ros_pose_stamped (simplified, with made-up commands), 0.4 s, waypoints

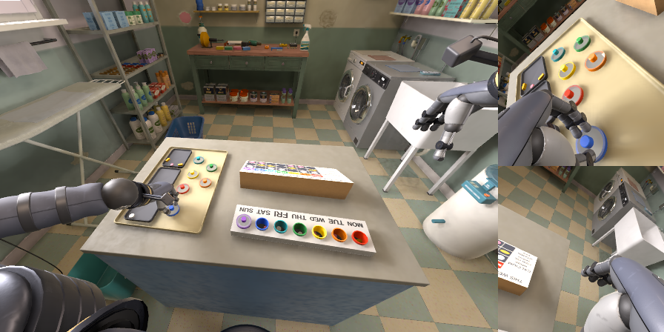R 567 -222 339, 0 0 -100, 100 0 0, 96, tips 15 -12 123, 21 106 124, 4 106 125, -13 107 122, -28 104 102. L 388 412 28, 0 0 -100, -98 -20 0, 21, tips 15 -28 124, 24 -65 125, 7 -64 125, -10 -40 66, -22 -39 60. Base. Head 20 42. Camera 128 28 557, 70 25 -67, 34 -94 0
right_pose: {position: {x: 0.5674, y: -0.2218, z: 0.3393}, orientation: {x: -0.707, y: -0.707, z: 0.000, w: 0.000}}
right_gripper: {position: 0.0960}
right_thumb: {thumb_x: 0.0149, thumb_y: -0.0120, thumb_z: 0.1231}
right_index: {index_x: 0.0211, index_y: 0.1056, index_z: 0.1242}
right_middle: {middle_x: 0.0039, middle_y: 0.1063, middle_z: 0.1253}
right_ring: {ring_x: -0.0125, ring_y: 0.1067, ring_z: 0.1216}
right_little: {little_x: -0.0282, little_y: 0.1044, little_z: 0.1022}
left_pose: {position: {x: 0.3878, y: 0.4116, z: 0.0275}, orientation: {x: -0.776, y: 0.631, z: -0.001, w: 0.002}}
left_gripper: {position: 0.0209}
left_thumb: {thumb_x: 0.0146, thumb_y: -0.0284, thumb_z: 0.1239}
left_index: {index_x: 0.0238, index_y: -0.0645, index_z: 0.1253}
left_middle: {middle_x: 0.0066, middle_y: -0.0642, middle_z: 0.1250}
left_ring: {ring_x: -0.0101, ring_y: -0.0402, ring_z: 0.0660}
left_little: {little_x: -0.0217, little_y: -0.0389, little_z: 0.0596}
base: {forward: 0.0000, left: 0.0000, turn_left: 0.000}
head: {pan: 0.347, tilt: 0.736}

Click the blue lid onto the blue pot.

right_pose: {position: {x: 0.5669, y: -0.2225, z: 0.3389}, orientation: {x: -0.707, y: -0.707, z: 0.000, w: 0.000}}
left_pose: {position: {x: 0.3881, y: 0.4123, z: 0.0268}, orientation: {x: -0.776, y: 0.631, z: 0.000, w: 0.002}}
left_gripper: {position: 0.0104}
left_thumb: {thumb_x: 0.0146, thumb_y: -0.0322, thumb_z: 0.1239}
left_index: {index_x: 0.0237, index_y: -0.0566, index_z: 0.1253}
left_middle: {middle_x: 0.0066, middle_y: -0.0578, middle_z: 0.1249}
left_ring: {ring_x: -0.0101, ring_y: -0.0403, ring_z: 0.0655}
left_little: {little_x: -0.0215, little_y: -0.0388, little_z: 0.0596}
base: {forward: -0.0003, left: 0.0000, turn_left: -0.001}
